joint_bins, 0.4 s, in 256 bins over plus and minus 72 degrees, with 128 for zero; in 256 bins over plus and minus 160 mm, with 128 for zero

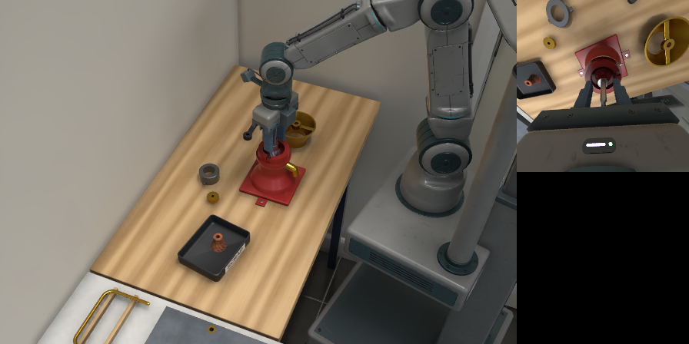R joints -29 6 0 120 0 54 34, 393 188 143, 0 0 -100, -7 -100 0, 38. Torso joints 418. Camera -198 1104 1194, 39 -56 -73, -82 -57 0

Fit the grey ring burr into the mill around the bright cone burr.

128 121 129 115 128 148 127 87 128
